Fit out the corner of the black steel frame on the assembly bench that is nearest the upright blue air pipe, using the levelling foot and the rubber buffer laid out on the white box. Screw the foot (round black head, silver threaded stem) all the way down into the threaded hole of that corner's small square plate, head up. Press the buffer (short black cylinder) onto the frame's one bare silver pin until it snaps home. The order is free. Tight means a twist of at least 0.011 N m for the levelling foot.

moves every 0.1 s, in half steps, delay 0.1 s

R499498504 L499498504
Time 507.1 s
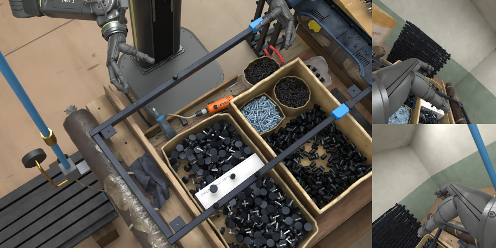C567 R481759394578519440441490420081t513490603i518589604m503590605r489590602l476588586e397782465 L573792445447516417416502554081t513510603i518411604m503411605r489410602l476412586e620826540

hold
Ri501500500r500491501l500498501
Rm501500500r500464495l502480506
Ri502500500m502500500r502446473l505455497 L502500502
Rr502457456l506449473
Rl503468461
Rl502490471
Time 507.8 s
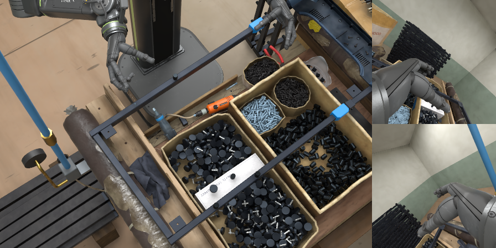C567 R481759394578519440441490420081t513490603i520589604m505590605r491536577l481543583e397782465 L573792445447516417416502554081t513510603i518411604m503411605r489410602l476412586e620826540

Rl501499488
Rr500500496l501500495
R502500500r500500498l500500498
R502510490499500504500r500500498l500500498
R505526470498500510500r500500499l500500499e508518477
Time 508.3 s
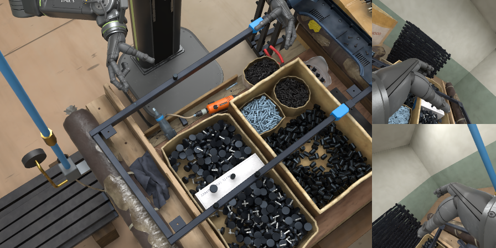C567 R481759394578519440441490420081t513489603i520589604m505590605r491533557l482532551e397782465 L573792445447516417416502554081t513510603i518411604m503411605r489410602l476412586e620826540

R510548449495500519500e517530460
R522572429493500531500e524546441 L500498502
R536600413491500543500r500501499e534548428
R555626408487496557500e544550418
R577648411483492568500
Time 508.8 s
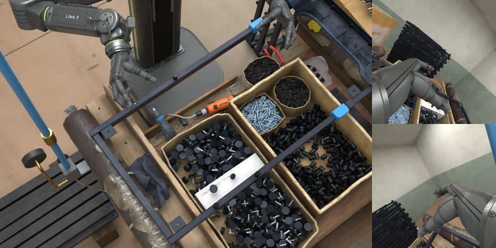C567 R483769383575528440443480420081t513489603i520589604m505590605r491533556l482532551e400788458 L573792445447516417416502554081t513510603i518411604m503411605r489410602l476412586e620826540

R598664422479486582500
R615672439473482591500e579546409 Le500500500
R622670459466476596500e582538416
R623658479462472597500e585520423
R612640496459470593500e579510436
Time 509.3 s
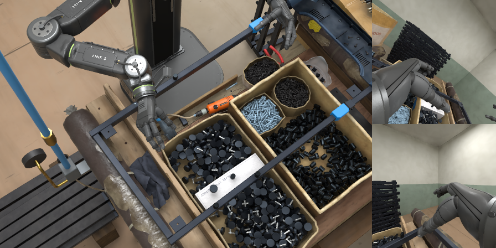C567 R501801367557555439471444422081t513489603i520589604m505590605r491534555l482532551e413798441 L573792444447516417416502554081t513510603i518411604m503411605r489410602l476412586e620826540

R596618505460472583500e573508447
R575594510465474569500e561504459
R553566513474480550500e547502471
R531540509483488532500e529500482
R515518506e516498490
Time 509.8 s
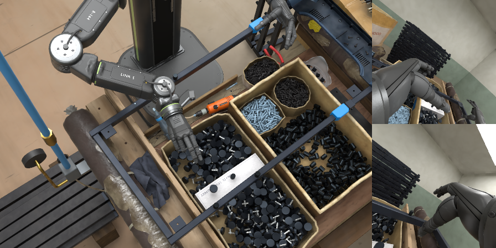C567 R519825367536564432521424439081t513489603i520589604m505590605r491534555l482532551e426799431 L573792445447516417416502554081t513510603i518411604m503411605r489410602l476412586e620826540

hold
R501500504500498502500
hold
hold
hold
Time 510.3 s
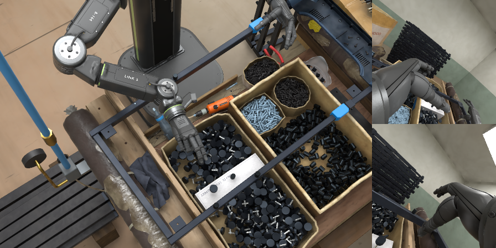C567 R521828367533564431528423442081t513489603i520589604m505590605r491534555l482532551e428799430 L573792445447516417416502554081t513510603i518411604m503411605r489410602l476412586e620826540

R502502500504500501500t500505501i500492501m500495500
R506508499508500503500t500510501i500487501m500489500
R511516496515500506500t500511501i500486501m500488500
R515524492522500512500t500513500i500489500m500488500
R518534487530500515500t500512500i500489500m500488500
R523542483536500518500t500512500i500495500m500488500
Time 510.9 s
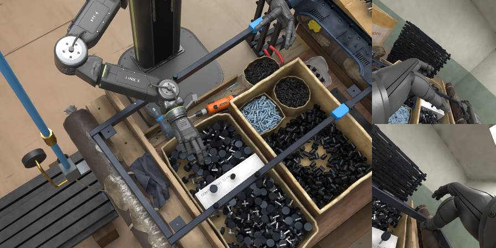C567 R522831366531571437531430436057t513504605i520572606m505575605r491534555l482532551e431798428 L573792445447516417416502554081t513510603i518411604m503411605r489410602l476412586e620826540

R525546482542500519500t500506500i500496500m500495500
R525548482543500521500t500504500i500497500m500496500
R525548482543500521500t500510499i500493499m500495499r500500499l500500499
R527548482543500521500t500501500i500499500m500498500r500499500e566474478
R527550480541500521500t500499500r500500501
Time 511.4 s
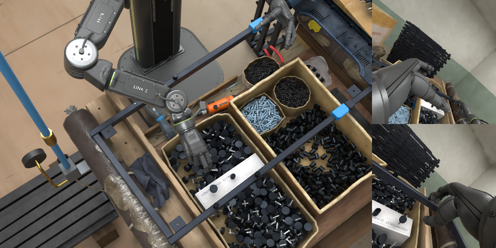C567 R526840363521588457538452421038t513514604i520564605m505565605r491534555l482533550e438796425 L573792445447516417416502554081t513510603i518411604m503411605r489410602l476412586e620826540

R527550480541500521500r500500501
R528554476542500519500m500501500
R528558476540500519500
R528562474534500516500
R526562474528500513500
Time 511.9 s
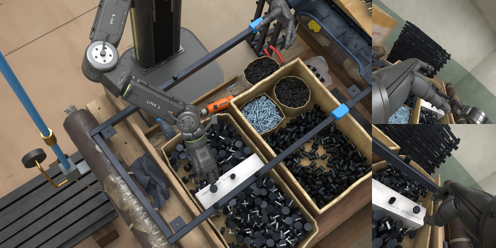C567 R532853358506599487543485411039t513513604i520565606m505565605r492534556l482532550e456793421 L573792445447516417416502554081t513510603i518411604m503411605r489410602l476412586e620826540

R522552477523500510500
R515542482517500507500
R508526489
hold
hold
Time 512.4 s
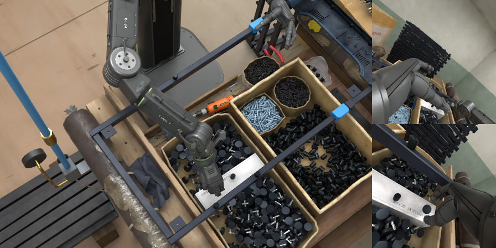C567 R535862355501600500544500410039t513513604i520565606m505565605r492534556l482532550e466797420 L573792445447516417416502554081t513510603i518411604m503411605r489410602l476412586e620826540

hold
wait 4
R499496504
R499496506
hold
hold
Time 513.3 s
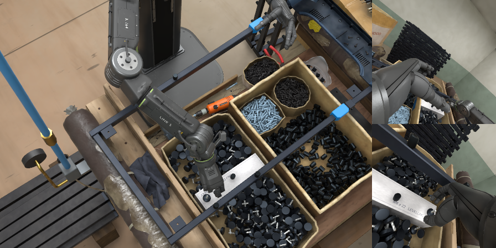C567 R535862354501600500544500410039t513513604i520565606m505565605r492534556l482532550e467798420 L573792445447516417416502554081t513510603i518411604m503411605r489410602l476412586e620826540

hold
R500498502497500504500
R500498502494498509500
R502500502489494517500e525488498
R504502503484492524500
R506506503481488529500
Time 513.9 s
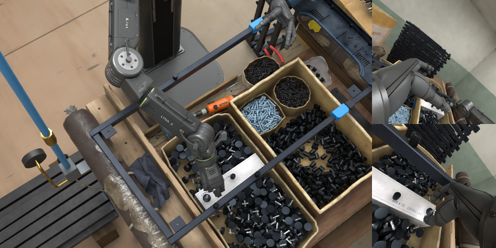C567 R535862354497600498545500411039t513513604i520565606m505565605r492534556l482532550e468797420 L573792445447516417416502554081t513510603i518411604m503411605r489410602l476412586e620826540

R506508501478486535500
R508508501476486539500
R508508499473486540500
R506508499473486540500
R508510501473484540500
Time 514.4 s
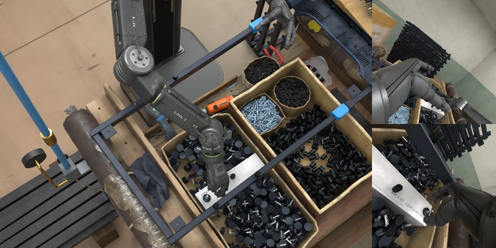C567 R536864354475595482553498415039t513513604i520565606m505565605r492534556l482532550e475796420 L573792445447516417416502554081t513510603i518411604m503411605r489410602l476412586e620826540

R506510501473484540500
R506510501473484540500
R504510501474486536500e539520508
R504510501478488533500e533524509
R502508500484490526500
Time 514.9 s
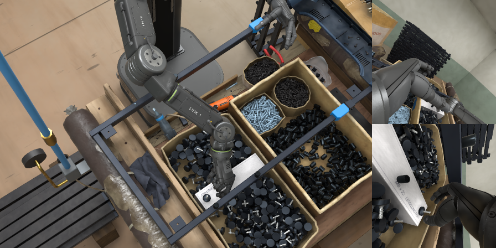C567 R536866353454580462562499421039t513513604i520565606m505565605r492534556l482532550e483797422 L573792445447516417416502554081t513510603i518411604m503411605r489410602l476412586e620826540

R502504500489492518500
hold
R500500502
R499500504498500502500
hold
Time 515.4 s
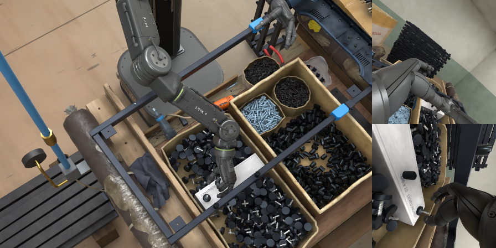C567 R537867352447571454566501425039t513513604i520565606m505565605r492534556l482532550e486800423 L573792445447516417416502554081t513510603i518411604m503411605r489410602l476412586e620826540

hold
R498498502
R498498502
hold
R498498502
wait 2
R498498502i500501500m500499500
Rt500494501i499507501m499492497
Rt500486501i496516501m499478483
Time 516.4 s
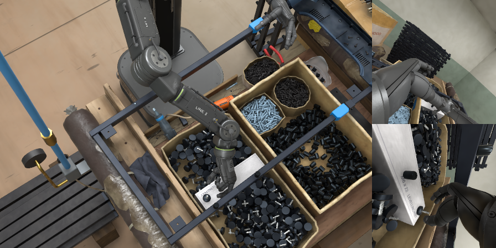C567 R537867352446570454566500424039t513513604i520566606m505565605r492534556l482532550e486800423 L574792445447516417416502554081t513510603i518411604m503411605r489410602l476412586e620826540

Rt500480499i495520498m500473466
Rt500482498i494516497m501483467
Rm501494476
hold
Rm500499495
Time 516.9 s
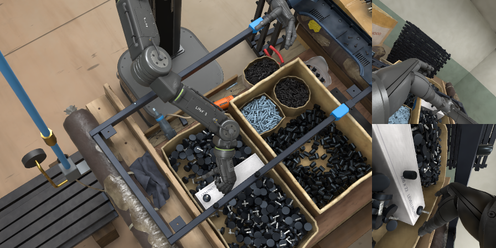C567 R537867352446571454566500424060t512490603i513588604m505537565r492534556l482532550e486800423 L573792445447516417416502554081t513510603i518411604m503411605r489410602l476412586e620826540

hold
R494504499t500505501i500494501
R489514494t500511501i500488501m500500499
R482524487t500514501i500488501
R478530484500498498500t500513500i500492499e492532501
R479532482t500512500i500492499e494538501
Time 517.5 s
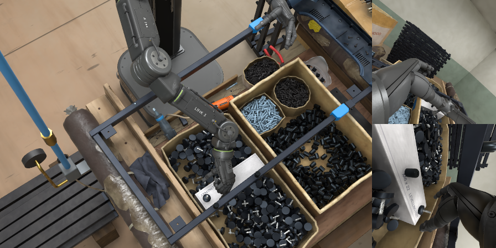C567 R535869351446571454565501424044t513500605i513576606m505537562r492534556l482532550e486801423 L574792445447516417416502554081t513510603i518411604m503411605r489410602l476412586e620826540

R480530485t500512500i500490500
R482524487t500507500i500495500r500500499
R485520492t502521496i502481497m500500498r500500498l500501499
R487516494t500501500i500497500m500499500r500500499l500500501
Rt501508499i501489498m500500499l501500500
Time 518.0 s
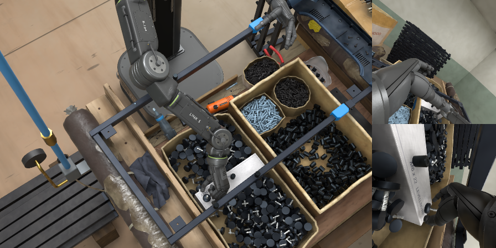C567 R532874348447571454566500425020t513517604i513563605m505537562r492534555l482533549e484806423 L573792445447516417416502554081t513510603i518411604m503411605r489410602l476412586e620826540

Rt499492501i499506501m500500501r500500501l501500501
Ri499506501
Rt500492501i499508501
Rt500497500i499506500
hold
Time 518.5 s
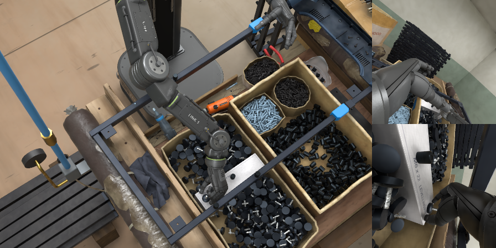C567 R531876347447571453566500425022t512515604i513563605m505536562r492534555l482533550e484807423 L573792445447516417416502554081t513510603i518411604m503411605r489410602l476412586e620826540

Rt501501500i500503500
Ri500501500
Rt501505500i501496500
R500496502t501506500i501494500m500500498r500500498l500500498
R500494502t501505500m500500497
Rt501504499i501495499r500500497l500500498
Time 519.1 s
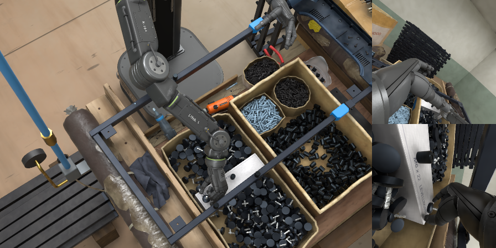C567 R531876347447571453566500425020t512517604i513564605m505537562r492534555l482533550e484807423 L573792445447516417416502554081t513510603i518411604m503411605r489410602l476412586e620826540

R498496502t500504499i500496499m500500498l500500498
Ri500497500m500500498r500501498
Rt500499501i500500501m500500503r500500503l500500502
Rt500502501i500498501
Ri500496500
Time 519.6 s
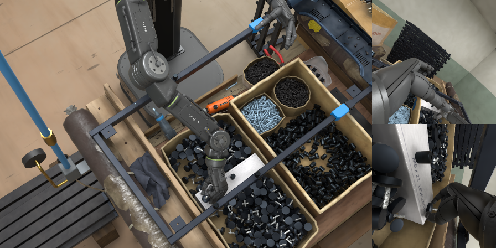C567 R531875347447571453566500425013t513522604i513559605m505536559r492534552l482533547e484807423 L573792445447516417416502554081t513510603i518411604m503411605r489410602l476412586e620826540

Rt500504500i500495500
Rt500502499i500497499
Rt500506498i500494498m500500499r500500499l500500499
Rm500500497r500500497l501500498
hold
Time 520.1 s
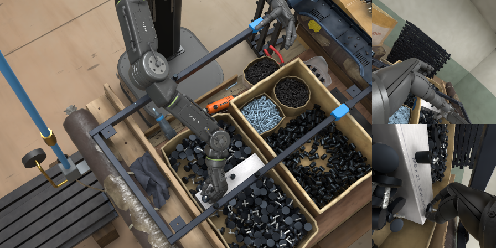C567 R531875347447571453566500425012t513522604i513557605m505536562r492534555l482533550e484807423 L573792445447516417416502554081t513510603i518411604m503411605r489410602l476412586e620826540

Rm500500497l501500498
Rm500500497r500500498l500500498
Rr500500498
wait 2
R500488502i501494499m500501499r500501499l500501499
R499474504500500498500
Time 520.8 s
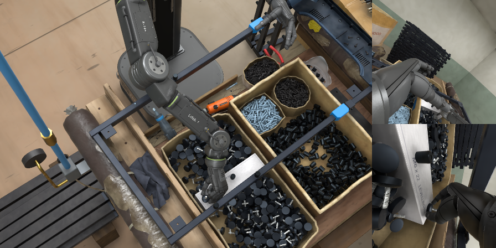C567 R531875347447571453566500425011t513523604i512557605m505537557r492533551l482533546e484807423 L573792445447516417416502554081t513510603i518411604m503411605r489410602l476412586e620826540

R499468504505500493500
R501472506513502484500
R503480509519504473500
R503486509524504465500
R502490511527504460500
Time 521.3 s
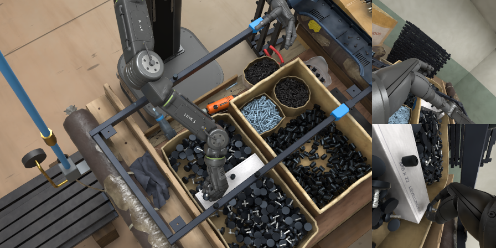C567 R532871348455580461565499424012t512523604i513557605m505537556r492534550l482534545e479804421 L573792445446516417416502554081t513510603i518411604m503411605r489410602l476412586e620826540

R502494511529504458500
R502496511531506458500
R502496511531506458500
R503496509529506458500e474502498
R503496509529506458500
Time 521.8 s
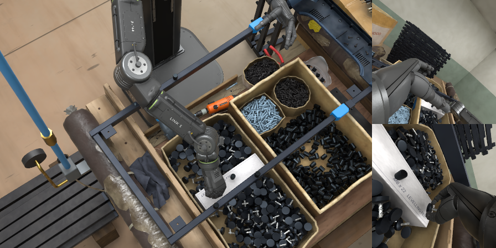C567 R533871350477595478562497421012t512523604i513557605m505537556r492534550l482534545e473804421 L573792445447516417416502554081t513510603i518411604m503411605r489410602l476412586e620826540

R502496511529506456500
R502496511529504456500
R502498511529504456500
R502498511529504458500
R502498511529506458500
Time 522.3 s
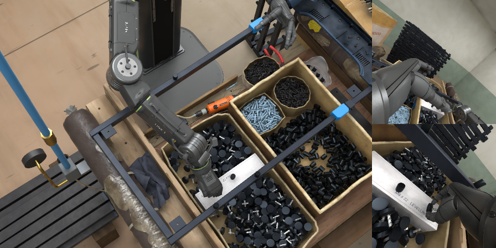C567 R535871352505600499558496419012t512523604i513557605m505537556r492534550l482534545e467806421 L573792445447516417416502554081t513510603i518411604m503411605r489410602l476412586e620826540

R502498511529506458500
R502500511529506458500
R502500511529506458500
R502500511529506456500
R502502511529506456500
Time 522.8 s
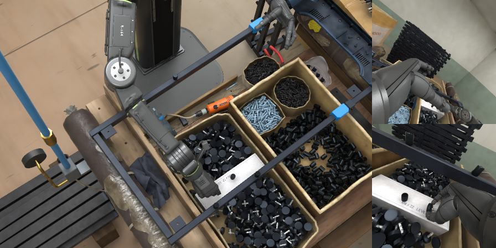C567 R537871354533593518554497416012t512523604i513557605m505537556r492534550l482534545e463812422 L573792445447516417416502554081t513510603i518411604m503411605r489410602l476412586e620826540

R502502512529504458500
R502502512527504460500
R502504512524504465500
R502506511519504473500
R501510508513502482500
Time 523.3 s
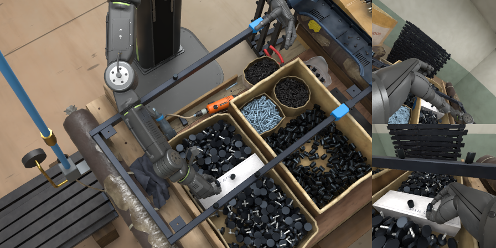C567 R538872357558575533550499414012t512523604i513557605m505538556r492534550l482534545e464822424 L573792445447516417416502554081t513510603i518411604m503411605r489410602l476412586e620826540

R501516506508502489500
R501516506
hold
hold
hold
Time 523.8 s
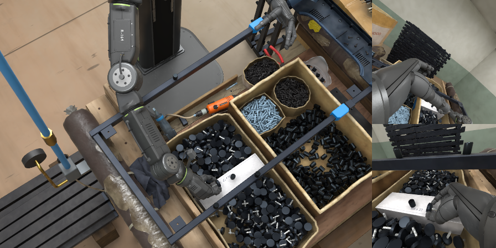C567 R538874357562571535550500413012t513523604i513557605m505537556r492534550l482534545e466824425 L573792445447516417416502554081t513510603i518411604m503411605r489410602l476412586e620826540

hold
Rt499504499i500496499
Rt500501500i500499500
Rt500499500i500501500
Rt500498500i500502500
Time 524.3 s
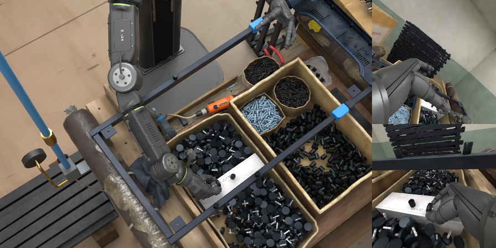C567 R538874357562571535550500413012t513522604i513557605m505538556r492534550l482534545e466824425 L573792445447516417416502554081t513510603i518411604m503411605r489410602l476412586e620826540

Rt499498500i500502500
Rt500497500i500502500
Rt500496500i500504500
Rt500496500m500499502r500500502l500500501
Rm500499504r500500503
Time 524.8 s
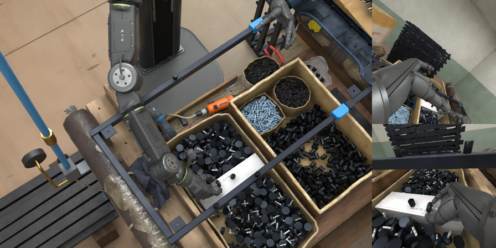C567 R538874357561571535550500413019t513518604i513562605m505537556r492534550l482534545e466824425 L573792445447516417416502554081t513510603i518411604m503411605r489410602l476412586e620826540

Rt500498500m500500505l500500501
R502496502497500504500m500500504l500500501
R507494505489500517500r500500502l500500501
R511492508483500530500l500500501
R511490510478500539500m500500501l500500501e482450483
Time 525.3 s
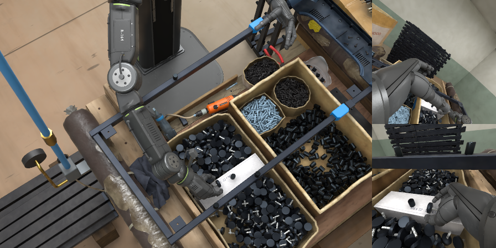C567 R539874357558574533550500413021t513516604i513563605m505537561r492534554l482534547e466824425 L573792445447516417416502554081t513510603i518411604m503411605r489410602l476412586e620826540

R509490509475500543500r500500501l500500501
R507492509475500545500l501499503
R505494509474500547500
R505494507474500547500
R507494507472500546500
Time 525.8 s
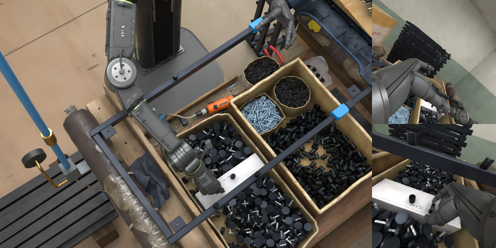C567 R540874358533592519550500413021t513516604i513563605m505537562r492534555l482533550e463813422 L573792445447516417416502554081t513510603i518411604m503411605r489410602l476412586e620826540

R507494507472500546500
R507494507472500546500
R505496505472500546500
R507496505472500546500e555474501
R507496505472500546500e558478503
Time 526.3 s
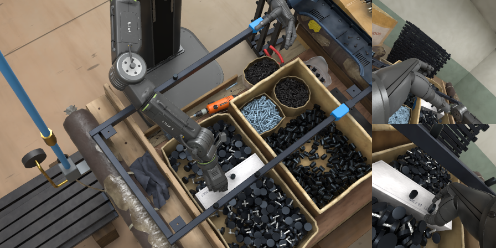C567 R540874358503600502550500413021t513516604i513563605m505537562r492534555l482533550e469805420 L573792445447516417416502554081t513510603i518411604m503411605r489410602l476412586e620826540

R507496505474500547500e564482506
R505498505474500547500e565492508
R505498507474500547500
R507500507472500546500
R507502507472500546500
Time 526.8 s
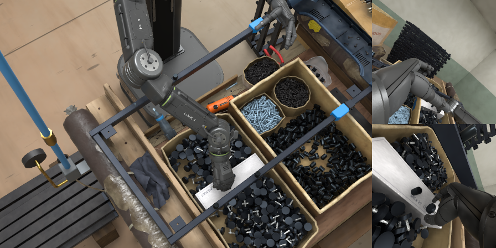C567 R541874358472595484550500413021t513516604i513563605m505537562r492534555l482533550e480801421 L573792445447516417416502554081t513510603i518411604m503411605r489410602l476412586e620826540

R507502507472500546500
R505502507474500547500
R505502507474500547500
R505502507475500541500
R503500505483500530500
